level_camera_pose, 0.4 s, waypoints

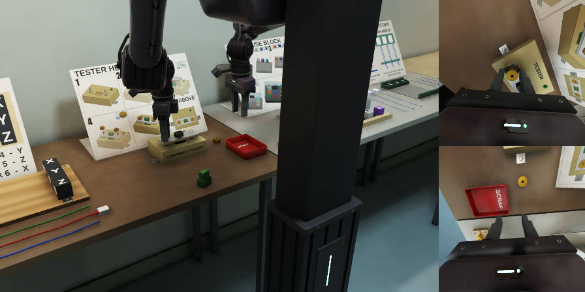R 63 485 1262, 0 100 0, -54 0 84, 42. L -177 520 1148, 0 100 0, 3 0 100, 33. Base. Camera 602, -1 44 90, 100 1 0
R516621565500600500446500584042 L456630537500600500503500600033 B500500500

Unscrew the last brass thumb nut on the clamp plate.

L456630537500600500574500567033
